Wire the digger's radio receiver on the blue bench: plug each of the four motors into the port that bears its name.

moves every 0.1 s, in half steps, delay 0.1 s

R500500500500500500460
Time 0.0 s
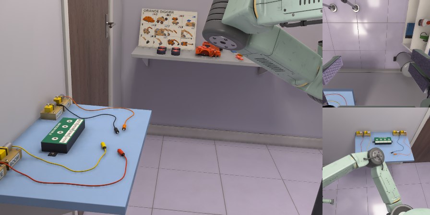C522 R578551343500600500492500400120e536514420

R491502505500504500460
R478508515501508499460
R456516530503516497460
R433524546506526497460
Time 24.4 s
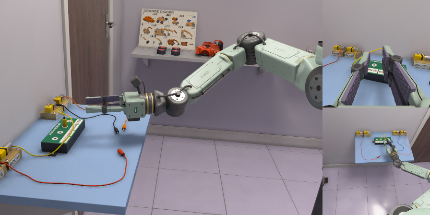C522 R458582465404506472472500596024e588546531

R532480479520452487500e545520513
R528490477530452486500
R523500478537454484500
R522506477542452486500
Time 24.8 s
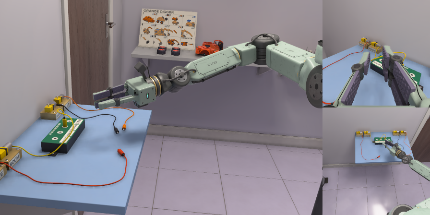C522 R466578459423525442438487577024e595553533

R522510474544450489500
R522516474546450490500
R522516477550448492500
R522516480550448492500e440404474
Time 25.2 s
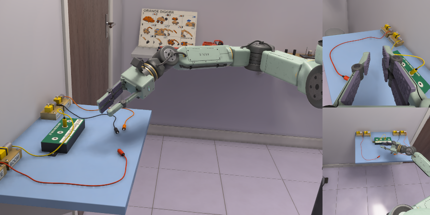C522 R470581454450553431414471542024e585552530

R522516482550452492500
R521516481551454493500
R519520479553456492500
R518522478555460492500
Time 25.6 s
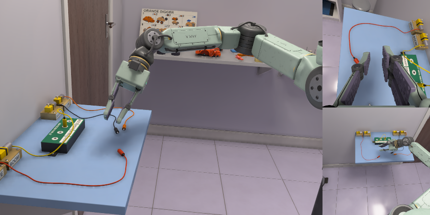C522 R475585450476578443405469498024e572534522

R518522478557462491500
R519522479557464491500e437446435
R516520482555468492500e438478443
R516520482554470493500e441494446
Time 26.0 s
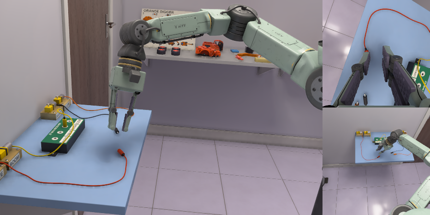C522 R479589446493597476409484463024e559523510

R515520486550474495500e445506450
R512518492538482497500e460504460
R507516493526490498500
R503510497513496499500
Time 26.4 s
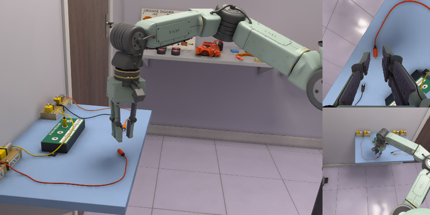C522 R481593444497600504415499448024e550524501

hold
R501500501500500500500
hold
R500502500500500500494
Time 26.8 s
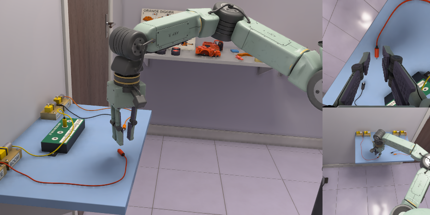C522 R481593443497600505415500447024e550523500

R499512499
R499526499
R499542501
R499554501500498500500
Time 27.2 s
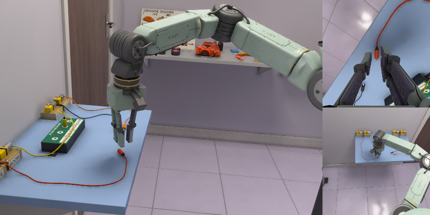C522 R481598443497600506415500447018e549526501

R500548500
R501536499
R501518499
hold
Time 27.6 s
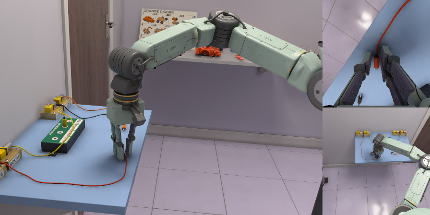C522 R481606443497600505416500446018e548529501

R500504500500500500482
hold
hold
hold
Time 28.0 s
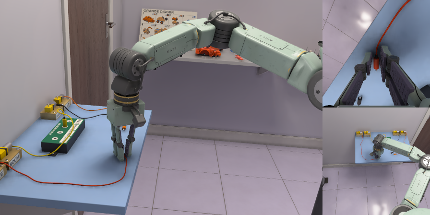C522 R481606443497600505416500446011e548529501

hold
hold
hold
hold
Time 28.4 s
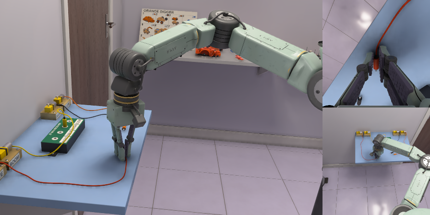C522 R481606443497600505416500446010e548529501

hold
hold
R501488501499500499500
R499470501494502500500
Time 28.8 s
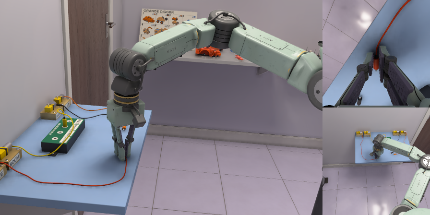C522 R481605443497600505416500446010e548529501

R490452504479510501500
R483446508462516500500
R477450510449522501500
R476458512445524502500
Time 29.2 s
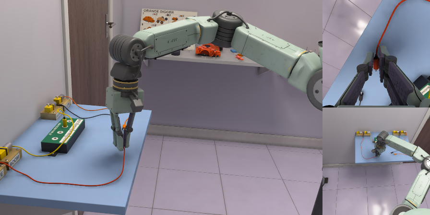C522 R478596444496599486412490454010e554532509

R476464512443524504500
R475468515443526504500
R475472515442528505500
R475472515442530505500
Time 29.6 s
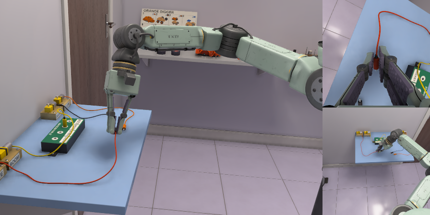C522 R473587447486582445405472484010e563546519

R476472512445532502500
R474472513445534502500
R474474510445536499500
R471476510445540497500
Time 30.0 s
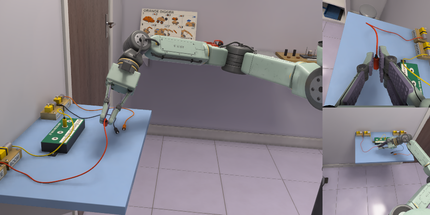C522 R467582450468555423406472519010e572563524

R469478507445542494500
R466478507447542492500
R464478509447542490500
R463480510445544488500e530544500
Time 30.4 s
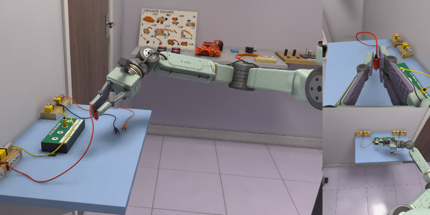C522 R461577452449529419414488550010e579577525

R461482511447546490500
R460484516451546491500
R460488516458544496500
R463490516465544500500
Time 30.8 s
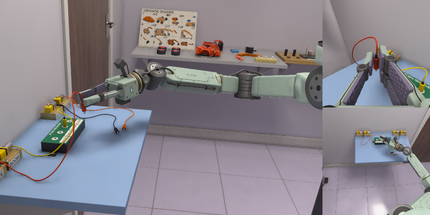C522 R453574455425505434436518574010e583581525

R468496513474540502500
R471502510484538507500
R471510507497538508500
R471520507508540506500e448406491
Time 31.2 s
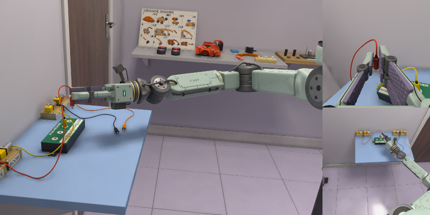C522 R445574457408493461461529587010e579567527

R470532509521546502500
R467544509533548497500
R470554509537548490500
R476558509535542484500
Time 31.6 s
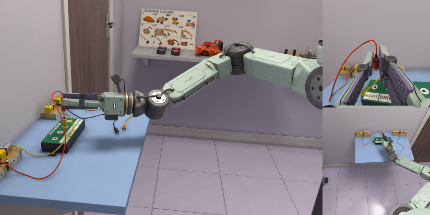C522 R440581459401497488488514598010e563550519

R486550505526530487500
R493540501516518491500
R497524500
hold
